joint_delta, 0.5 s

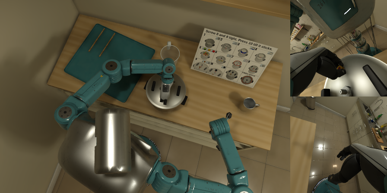R joints 56 75 -52 127 78 -115 163, 330 -382 237, 14 27 -95, -41 -86 -30, 66, tips 15 7 124, 21 88 125, 4 88 125. L joints 80 1 -87 59 115 -90 -96, 405 -37 185, 0 0 -100, 89 46 0, 11, tips 19 -34 124, 23 -59 125, 6 -62 125. Torso joints 419. Base. Camera 60 -190 1395, 23 19 -95, 51 -86 -5

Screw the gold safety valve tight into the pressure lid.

R500501500499500501499499t499499500i500500500m500500500 L501484500479494477472489t491478491i498510497m500511495 B500500500
